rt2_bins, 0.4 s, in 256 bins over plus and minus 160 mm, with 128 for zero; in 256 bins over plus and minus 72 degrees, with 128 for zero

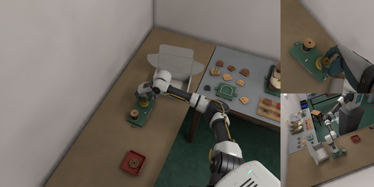R 462 -594 890, -1 0 -100, 100 10 -1, 37, tips 15 21 125, 23 73 126, 6 73 125, -10 40 66, -22 39 60. Base. Camera 204 145 2051, 21 -54 -82, -95 -30 -4

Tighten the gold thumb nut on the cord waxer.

0 129 128 128 128 127 174 156 128 128 128 128 128 128 128 128 128 128 128 128 128 128 128 128 128 128
